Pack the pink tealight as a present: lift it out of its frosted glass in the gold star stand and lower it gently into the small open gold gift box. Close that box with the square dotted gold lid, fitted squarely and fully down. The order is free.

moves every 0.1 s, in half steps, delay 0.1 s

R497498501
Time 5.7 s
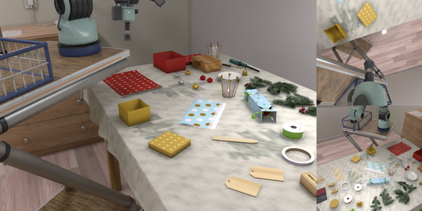C524 R474544466493599486534489407040e443431533

R504500505499500497500
R513504513498498496500
R529510530496494491500
R546518548493490484500
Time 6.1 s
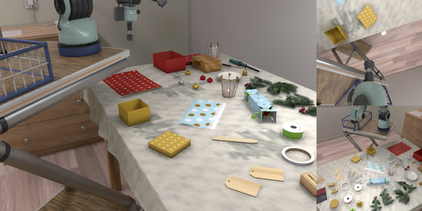C524 R477545468496599485535487407040e443431534

R559522560492488479500
R570526570493486477500
R572528573496482476500
R574528575497480475500
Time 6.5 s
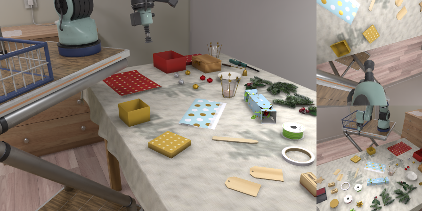C524 R491550482513597481542477412040e445430539

R574528575499482471500
R575528576501482472500
R574528575503480473500
R574528575505480473500
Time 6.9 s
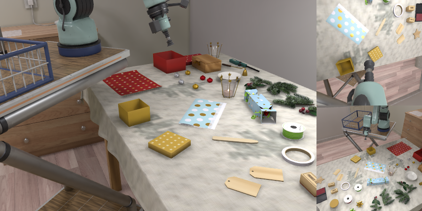C524 R506556497532593483547468418040e452432543

R574528575505480473500
R572528573505478473500
R574528575507478478500
R573528572508480484500
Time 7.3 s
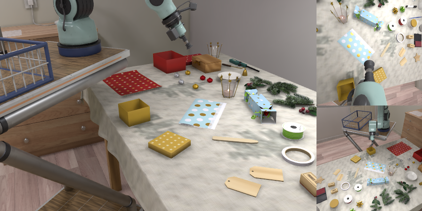C524 R524564516554584494554460426040e461437541

R573528572507480493500
R574528575508478503500
R572530573506478513500
R571534571502480523500
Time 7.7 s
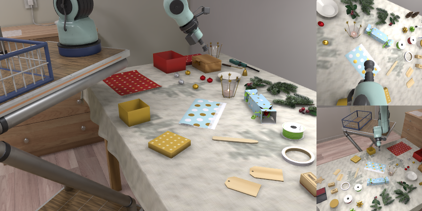C524 R541571533555583508564463433040e473444541

R571538571499482528500
R570544570496482528500
R566550568495482530500
R561558562495484530500
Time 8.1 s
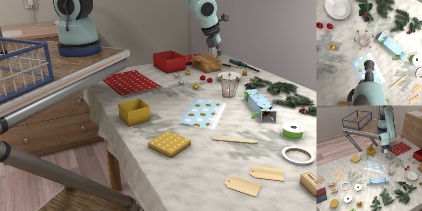C524 R556579547538592513578476442040e486454545

R549562550495486530500
R533564535494490529500
R516552520492494524500
R506534509494496517500
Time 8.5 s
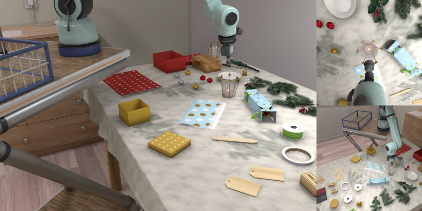C524 R568595558511599511588495452040e501471547

R500516500496498510500
R498504499
hold
R498496499500500500500
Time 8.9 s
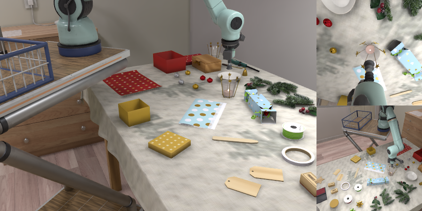C524 R568598559505599509588500453040e505477549

hold
R497498498500500500460
R497504498
R498514499
R498530499
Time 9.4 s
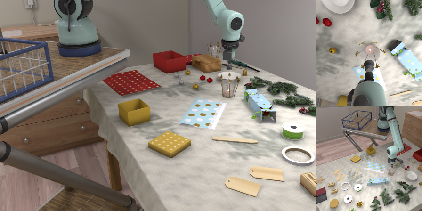C524 R568600559505600509588500453000e505477549

R498548496
R497556498
R498552499
R498548499
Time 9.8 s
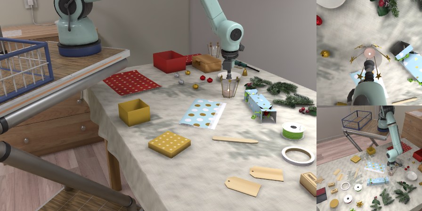C524 R568610559505600509588500453000e509484549

R498542499
R497536501
R497530501
R498524499
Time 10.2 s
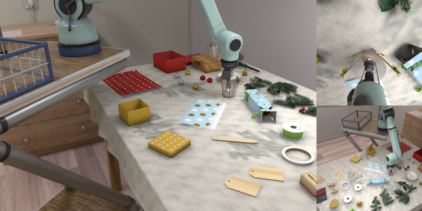C524 R568619559505600509588500453000e512492550

R498518499
R498512499
R498506499
hold
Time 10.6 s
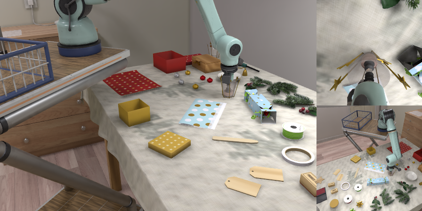C524 R569624558505600509588500453000e513496551

hold
R497496501
R497486501
R498468499
R498450499
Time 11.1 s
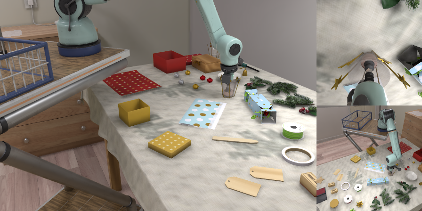C524 R568623559505600509588500453000e513495551

R498434499
R498420499
R494414499
R487416494
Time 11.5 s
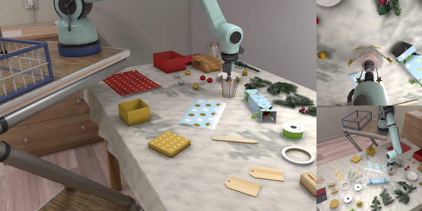C524 R568609558505600508588500453000e509484550

R464430482
R440450472501500503500
R422472463
R410488455501500503500
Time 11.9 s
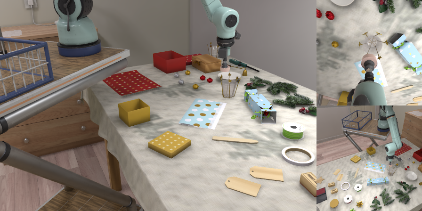C524 R561595555504600509588500453000e501470547

R405496452500500504500
R405500452501500506500
R404500454501500506500
R404500454500500504500
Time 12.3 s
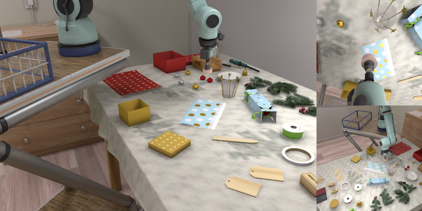C524 R543593546502600509588502453000e493462541

R405500452499500506500
R405502452500500507500
R405502452501500506500
R404500454500500504500
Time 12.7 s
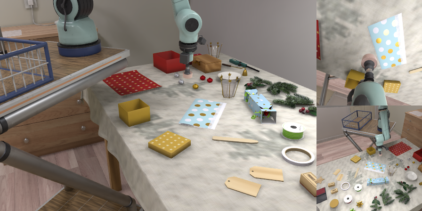C524 R520594534498600509588506453000e487457536

R404500454500500504500
R404502454500500507500
R407504453
R405508452500498504500
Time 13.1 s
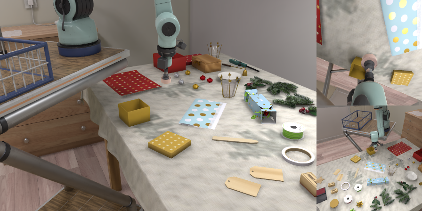C524 R499595524494599509588510453000e481454529

R406514455500498504500
R412522456500500504500
R428532464500500504500
R448538477
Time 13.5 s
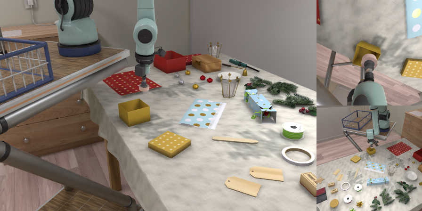C524 R481597515491599509588512454000e479455522

R472532487
R488522493
R497510498
hold
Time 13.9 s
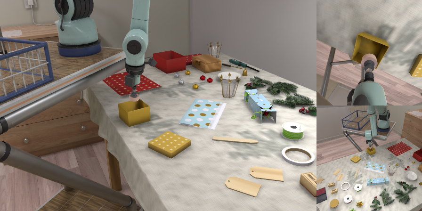C524 R471605510489599509588514454000e485463518

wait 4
R497498501
hold
hold
R496510502
R494524506498500496500
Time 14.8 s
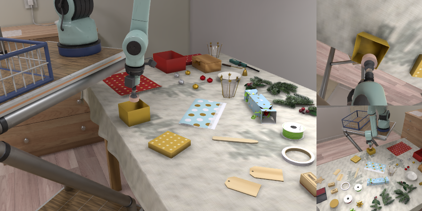C524 R471606510489599509588514454000e485463519

R493538507494500494500
R493546507493500493500
R494546506494500491500
R496540502494500491500
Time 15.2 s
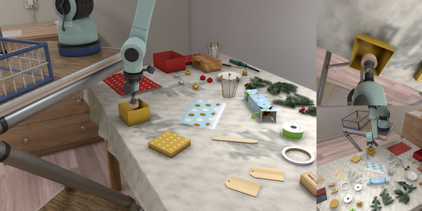C524 R470614511493600506588509454000e495473522

R497536501493500493500
R497530501493500493500
R497524501
R497518501498500496500
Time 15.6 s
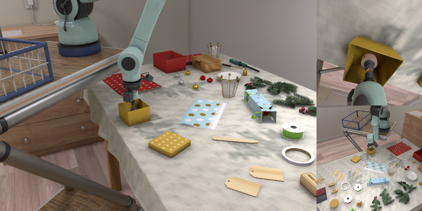C524 R470621512498600502588503453000e504486526

R498512499
R500506500
hold
hold
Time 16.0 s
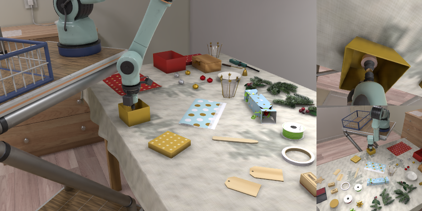C524 R470625512500600500588500453000e506490527

hold
R498500499500500500530
R498498499
hold
hold
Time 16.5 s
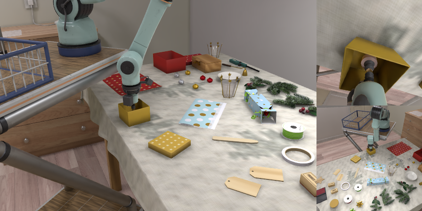C524 R470625512500600500588500453000e506490527

hold
hold
R497494501502500501500
R497486501503500502500
R501470498502500504500
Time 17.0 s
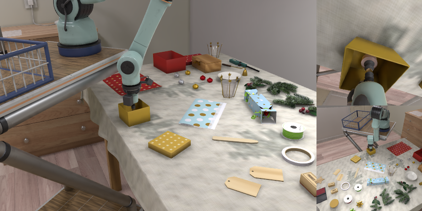C524 R470625512500600500588500453040e506489526

R504452493504500505500
R512438484504500505500
R521432473504502505500
R535440456505500503500
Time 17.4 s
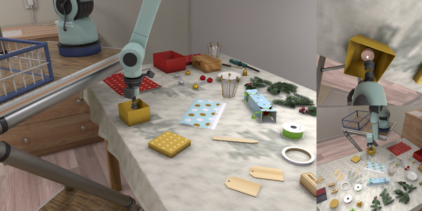C524 R472615510496600503588505453040e498476525

R548458431
R554476414499500497500
R558488407
R558496407498500496500
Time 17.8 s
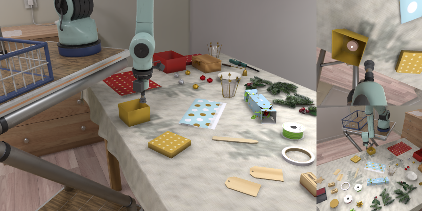C524 R482606496495600504588506453040e481463512

R557498406
R558502407498500496500
R557508408496500495500
R551518419
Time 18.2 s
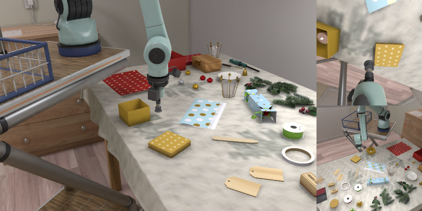C524 R495606475497600503588504453040e471468497

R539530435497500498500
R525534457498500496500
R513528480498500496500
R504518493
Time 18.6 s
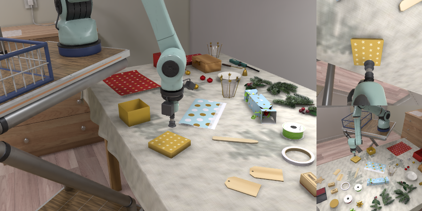C524 R505612461499600501588501453040e471478488

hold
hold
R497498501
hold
